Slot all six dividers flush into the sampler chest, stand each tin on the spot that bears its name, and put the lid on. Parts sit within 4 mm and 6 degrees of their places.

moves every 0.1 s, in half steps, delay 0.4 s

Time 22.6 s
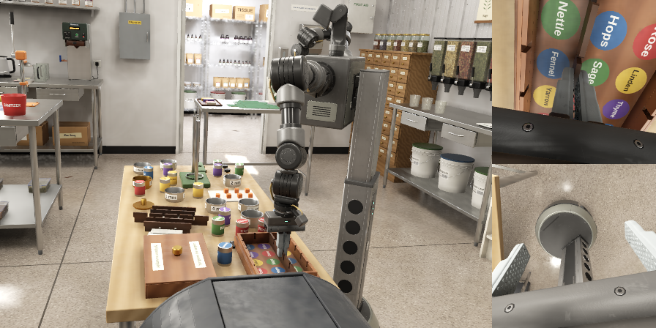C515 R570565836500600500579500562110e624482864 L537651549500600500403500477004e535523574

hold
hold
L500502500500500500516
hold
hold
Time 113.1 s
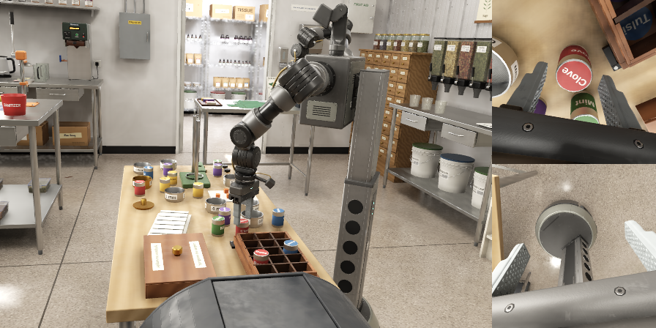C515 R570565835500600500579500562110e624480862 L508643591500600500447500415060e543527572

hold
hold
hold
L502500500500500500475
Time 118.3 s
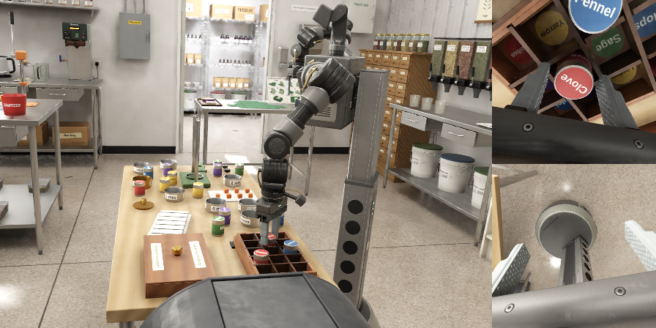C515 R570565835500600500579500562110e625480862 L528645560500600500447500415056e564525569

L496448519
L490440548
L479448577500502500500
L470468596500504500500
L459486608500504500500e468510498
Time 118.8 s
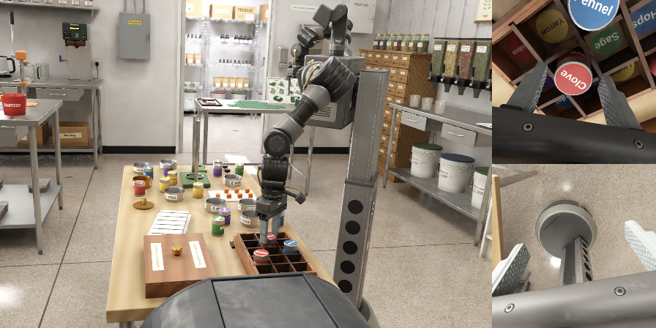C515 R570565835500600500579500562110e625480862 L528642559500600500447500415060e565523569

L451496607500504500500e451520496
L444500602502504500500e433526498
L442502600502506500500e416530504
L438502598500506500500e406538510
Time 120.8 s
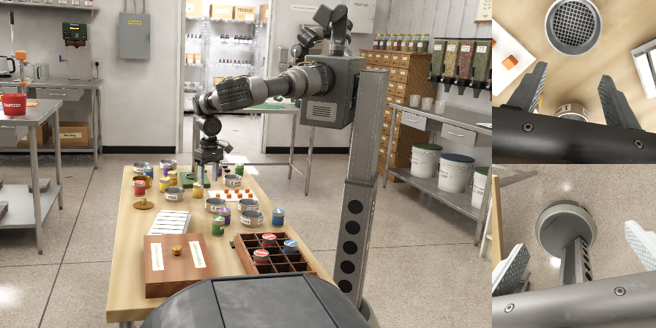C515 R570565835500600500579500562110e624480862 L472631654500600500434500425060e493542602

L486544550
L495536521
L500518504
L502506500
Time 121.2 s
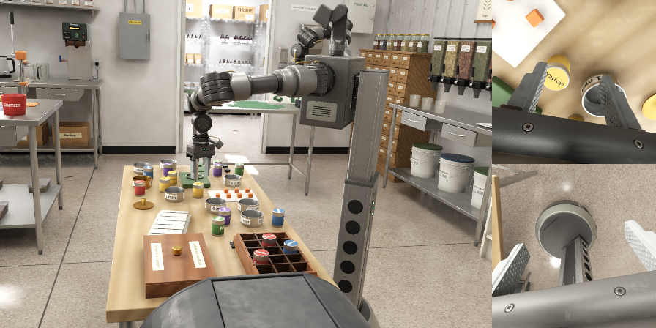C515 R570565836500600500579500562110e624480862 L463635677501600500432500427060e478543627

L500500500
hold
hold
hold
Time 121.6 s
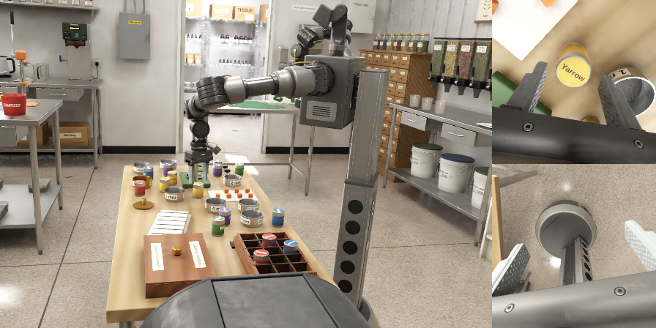C515 R570565836500600500579500562110e625480862 L462641682501600499431500427060e477545630

L500502500
L500504500
L500508500
L500510500
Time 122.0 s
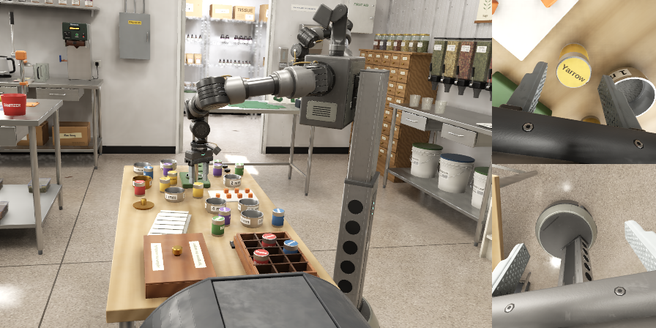C515 R570565836500600500579500562110e625480862 L462641682500600500431500427060e477546630

L500512500
L500512500
L500512500
L500510500
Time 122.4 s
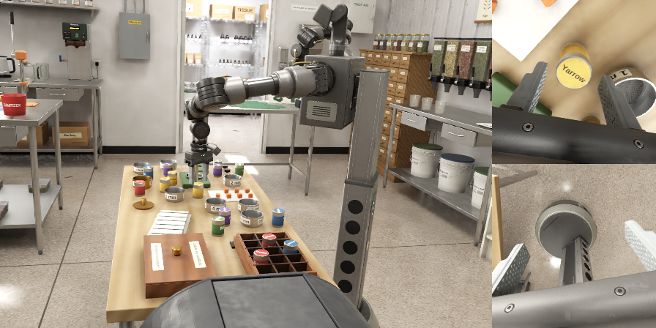C515 R570565835500600500579500562110e625480862 L462642682500600500431500427060e477546630

L500510500
L500510500
L500508500
hold
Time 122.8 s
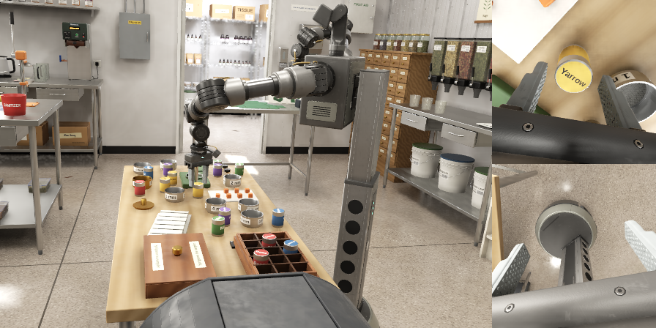C515 R570565835500600500579500562110e625480862 L462644682500600500431500427060e477548631

L502502500
L502500500500500500475
hold
hold
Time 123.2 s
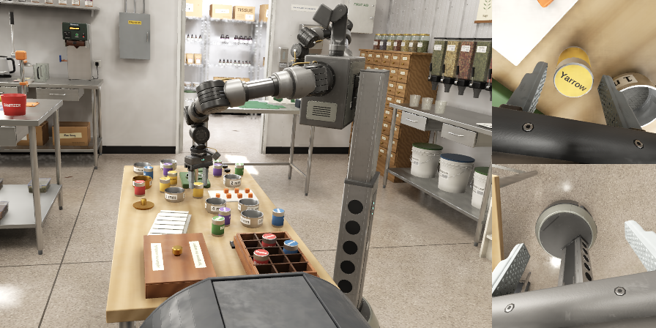C515 R570565835500600500579500562110e625480862 L462646682500600500432500427060e477549631

L500500500
hold
L500500500500500500492
hold
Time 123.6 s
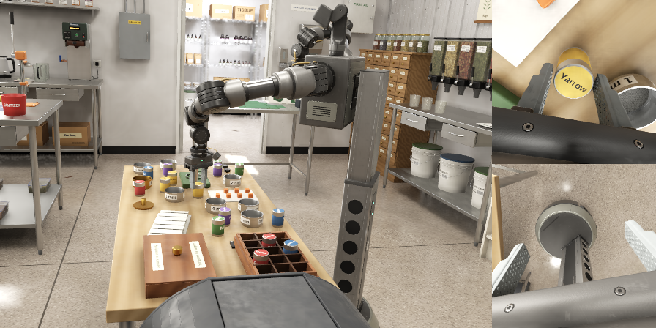C515 R570565835500600500579500562110e625480862 L462647682500600500432500427041e477549631

hold
L500478500
L500452500
L500420496e500450482
L506406485500500500500e501430478
L517416456e514430454
L527440424500498500500e531440426
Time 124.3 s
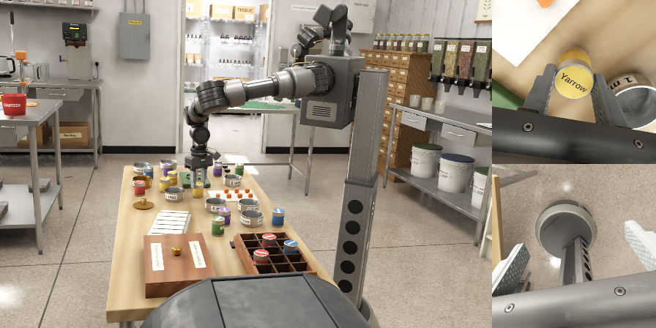C515 R570565835500600500579500562110e625480862 L462644682500600500431500427041e477546630

L536466403e549464407
L541484394500496500500e561486406
L543494394500496498500e567496407
L545498394500496498500
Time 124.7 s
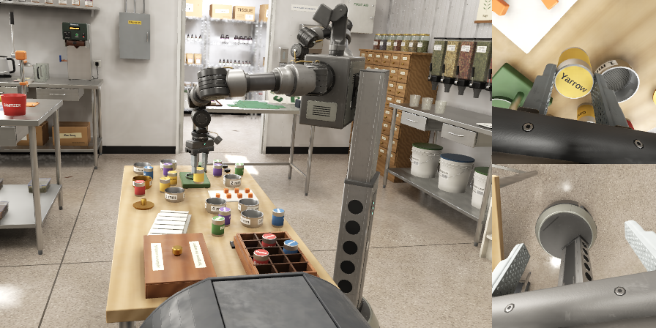C515 R570565836500600500579500562110e624480862 L463628678500600500431500427041e478536625

L548500397500496500500
L552500397498494500500
L554500399498494500500
L554500401500494500500
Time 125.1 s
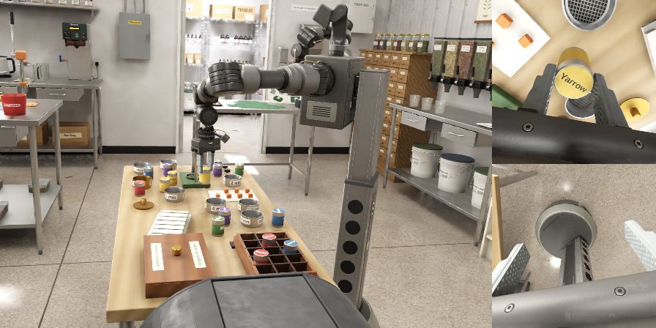C515 R570565835500600500579500562110e625480862 L471624657500600500433500426041e490531605

L558500400500494500500
L560500402500494500500
L563500406500496500500
L565500409500496500500e612494460
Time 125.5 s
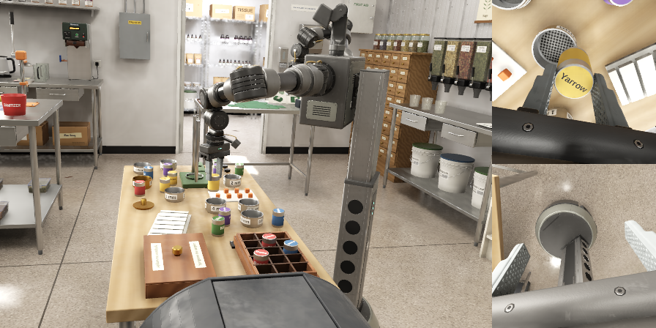C515 R570565835500600500579500562110e624480862 L483624634500600500436500423041e514534583

Re502500500 L565500409498494500500e607474471
L567500409498494498500e600458480
L570498411500494500500e601462487
L572498411500494500500
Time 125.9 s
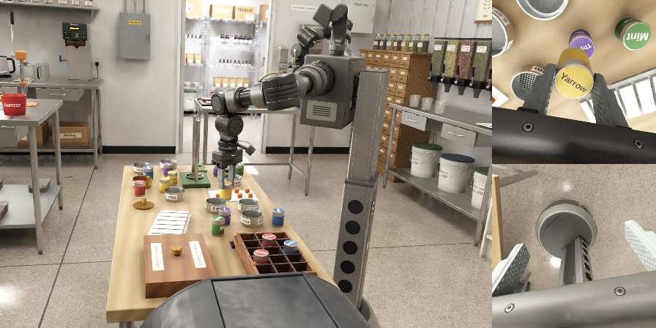C515 R570565835500600500579500562110e624480862 L494624616500600501439500421041e533535574

L576500412500494500500
L576500414498496500500
L578500416498496500500e594488509
L581502419500496500500e592492513
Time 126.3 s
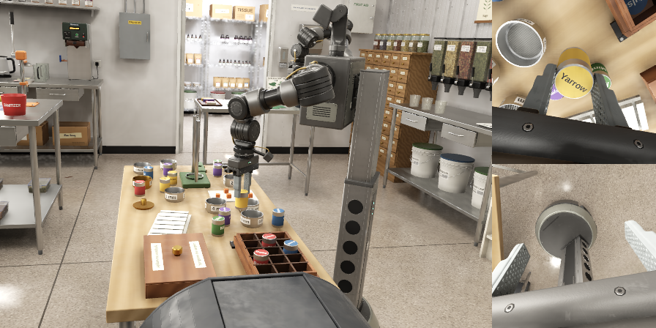C515 R570565835500600500579500562110e625480862 L508624597500600500442500419041e555529570

L581506423500496500500e580492514
L574510430500496500500e564492514
L560518444
L538522465
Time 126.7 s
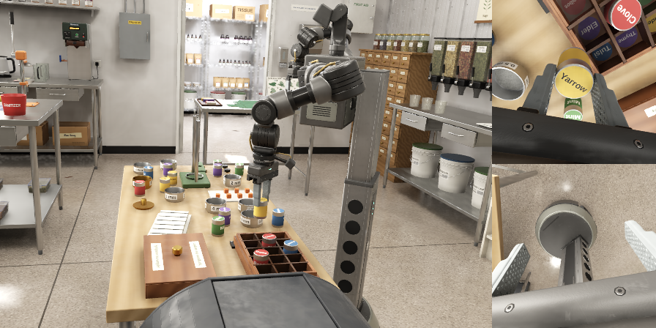C515 R570565835500600500579500562110e625480862 L523624579500600500445500417041e575524570

L518514484
hold
hold
hold
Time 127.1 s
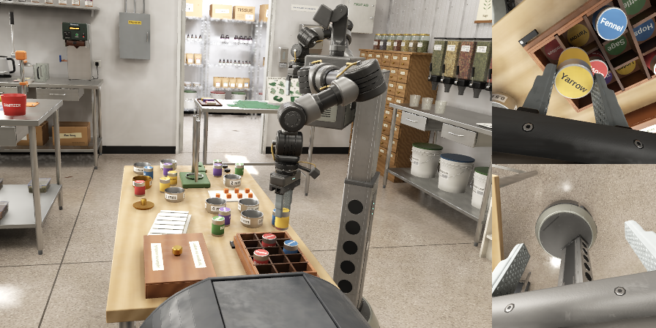C515 R570565835500600500579500562110e625480862 L538626565500600501447500415041e589524573

hold
L498512500
L496524500
L498538500
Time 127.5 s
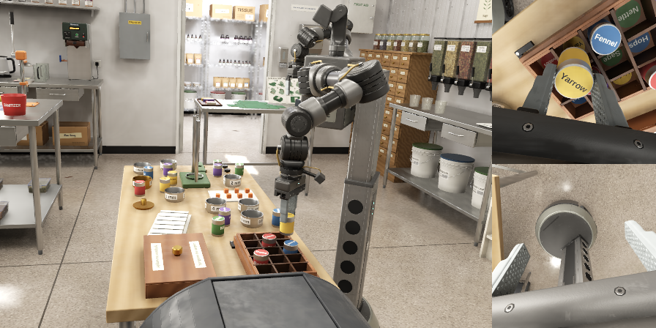C515 R570565835500600500579500562110e625480862 L541628562500600500447500415041e590524573

L498548500
L500552500
Re500500502 L500550500e492536497
L500540502e496530500
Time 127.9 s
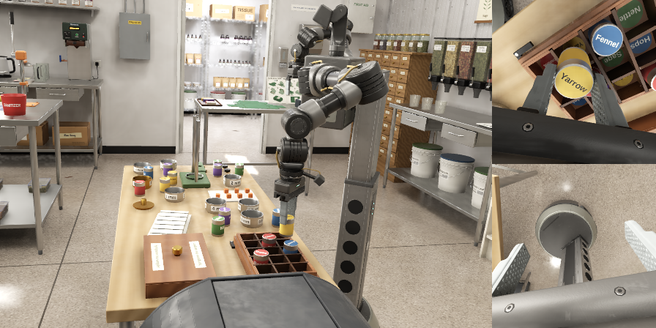C515 R570565835500600500579500562110e625480862 L540631562500600500447500415041e589527572

L500530502e494524499
L502516500
hold
L500500500
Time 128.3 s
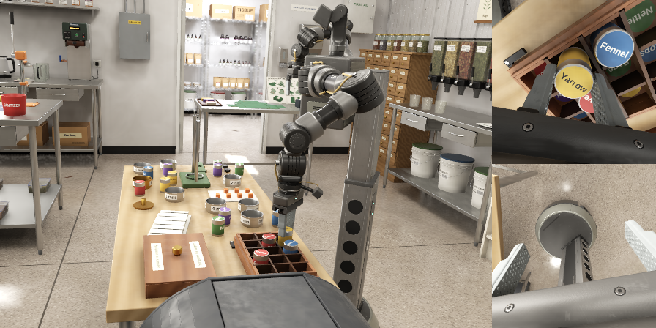C515 R570565835500600500579500562110e625480862 L540641562500600500447500415041e587532572

hold
hold
L500500500500500500515
hold
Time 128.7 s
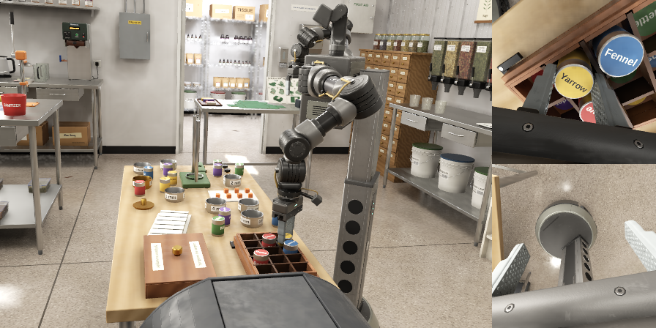C515 R570565835500600500579500562110e624480862 L540645563500600500447500415041e586535572

hold
hold
hold
hold
L500488500500500500504
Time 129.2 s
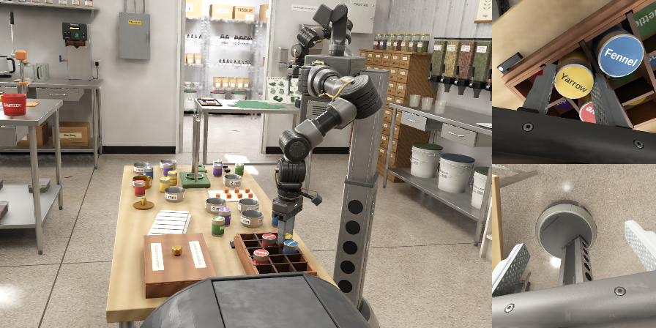C515 R570565835500600500579500562110e624480862 L540645563500600500447500415055e586535572

L500466500
L490448513
L470440536
L449448559
L433468575e452496490
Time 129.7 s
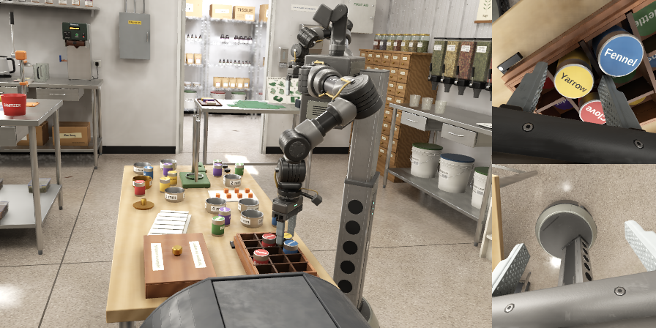C515 R570565835500600500579500562110e624480862 L540644563500600500447500415060e586535572

L425488582e434512488
L424496584e420518490
L426500584
L426500586
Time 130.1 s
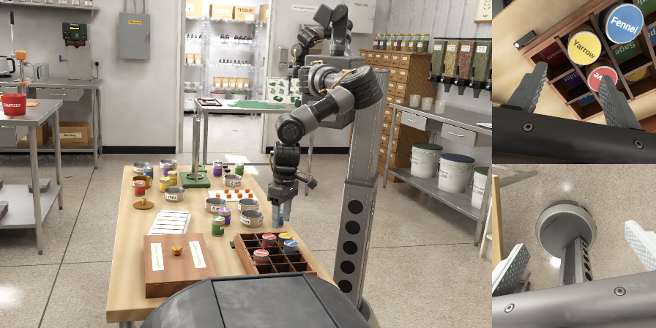C515 R570565835500600500579500562110e624480862 L535633569500600500447500415060e585528571

L424498586
L424500586
L426500586
L424500586
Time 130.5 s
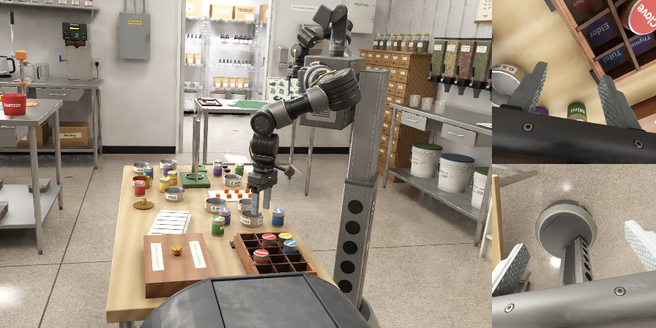C515 R570565835500600500579500562110e625481862 L518631589500600500447500415060e563531569

L424500584
L426500586
L426500586
L426500586e392506554
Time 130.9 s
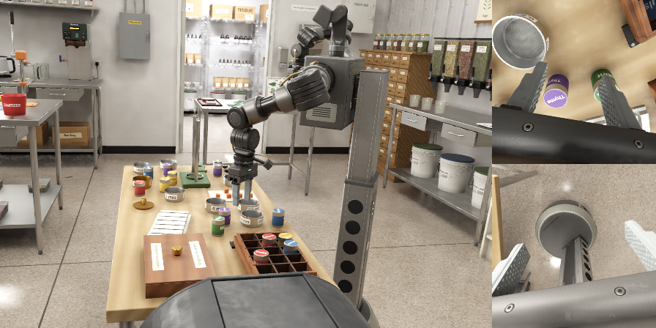C515 R570565835500600500579500562110e625481862 L504631604500600500447500415060e545533571

L424500586e393500564
L422498586
L424500584
L426498586
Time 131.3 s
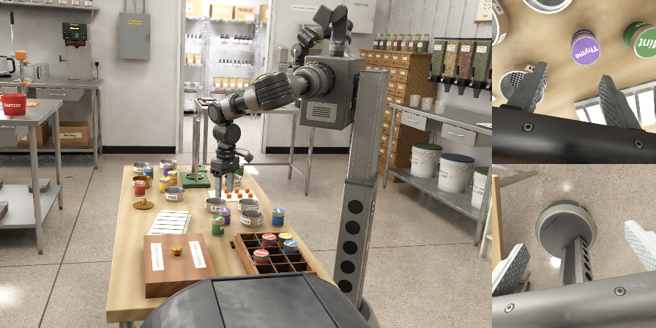C515 R570565835500600500579500562110e625481862 L489631622500600500447500415060e522536579

L426500586
L426500586e426500586
L424500586e432498589
L424498584e441500590
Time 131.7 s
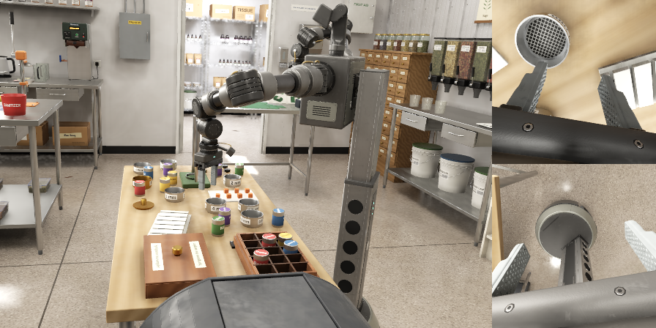C515 R570565835500600500579500562110e624480862 L471631642500600500447500415060e497537597

L426498586e443504596
L426500586e448502601
L426502586
L424502586
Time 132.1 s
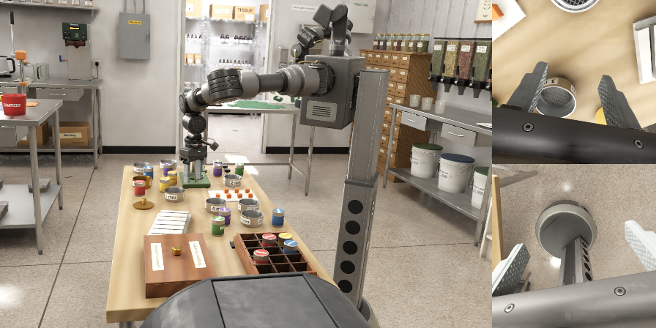C515 R570565835500600500579500562110e625480862 L457631657500600500447500415060e486537611

L427514582
L431526577
L447538559
L468544536
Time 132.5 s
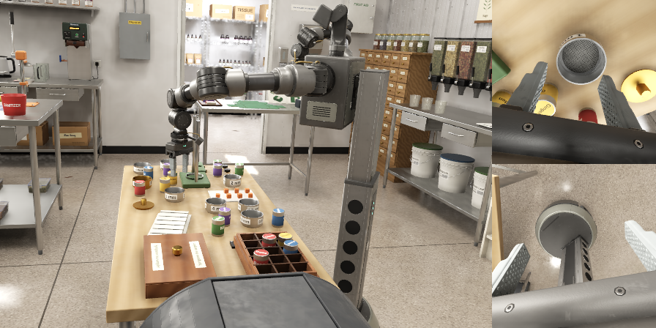C515 R570565835500600500579500562110e625480862 L442631675500600500447500415060e475537632

L486536514
L496520502
hold
hold
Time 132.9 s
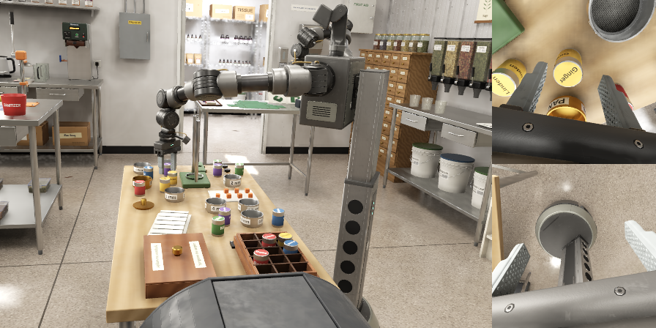C515 R570565836500600500579500562110e625480862 L428636691501600500447500415060e471542655

hold
hold
L500504498
L501506496
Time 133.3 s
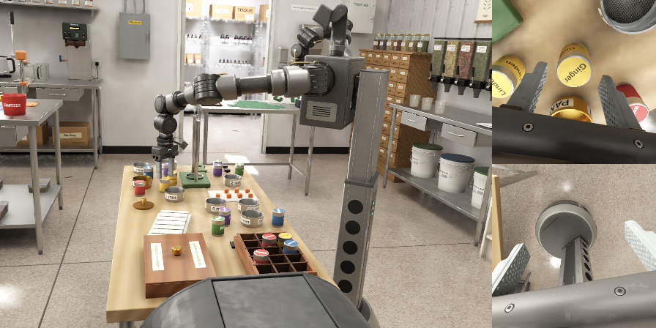C515 R570565835500600500579500562110e625480862 L426641693500600500447500415060e471546660

L502510498
L500510500
L500512500
L500512500
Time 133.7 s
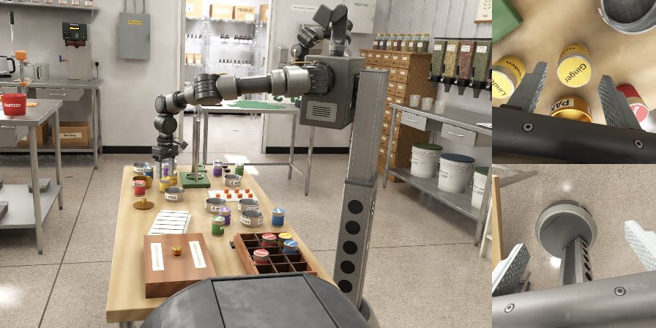C515 R570565836500600500579500562110e625480862 L426641693500600500447500415060e471546660

L500512500
L500510500
L500510500
L500510500
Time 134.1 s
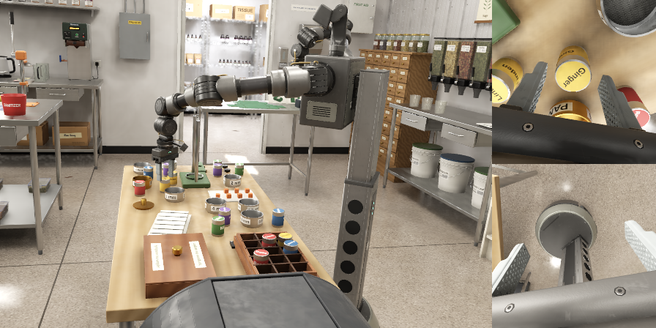C515 R570565835500600500579500562110e625480862 L427643693500600500447500415060e471547660

hold
L500502500
hold
L500500500500500500475
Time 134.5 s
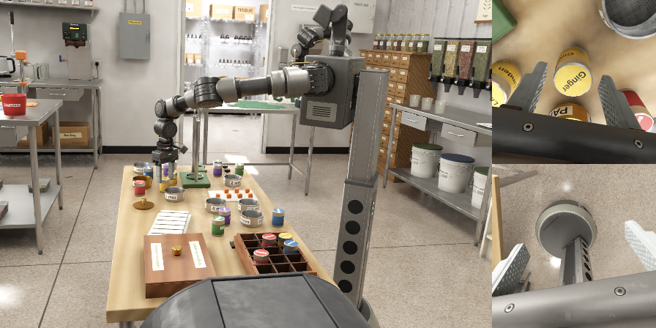C515 R570565835500600500579500562110e625480862 L427646693500600500447500415060e471549661

hold
hold
hold
hold
hold
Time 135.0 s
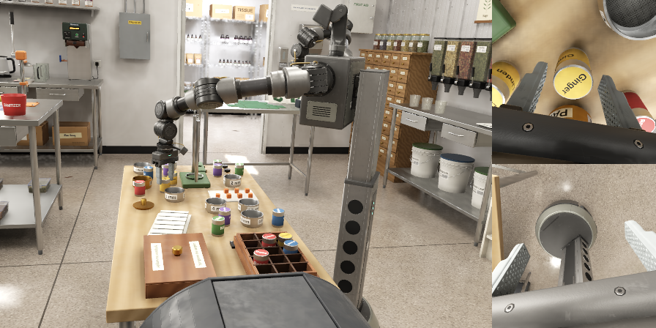C515 R570565835500600500579500562110e625480862 L426647693500600500447500415060e471549661

L500500500500500500493
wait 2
L502478500
L502452500
L501422496e495446472
L509408489e497434462
